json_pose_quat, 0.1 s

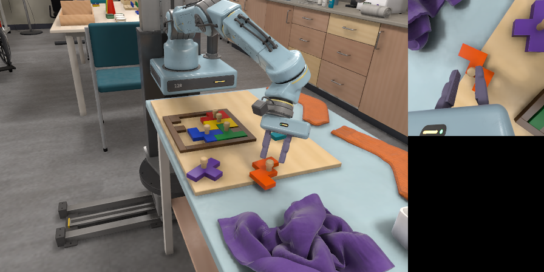R 839 -9 64, 38 -39 -84, -71 -71 1, 30. Camera 1371 -343 437, -83 29 -47, 32 95 1
{"arm": {"position": [0.839, -0.009, 0.064], "rotation": [0.112, 0.886, -0.366, 0.263], "gripper": 0.030}}

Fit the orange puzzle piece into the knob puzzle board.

{"arm": {"position": [0.840, -0.010, 0.051], "rotation": [0.108, 0.886, -0.367, 0.262]}}
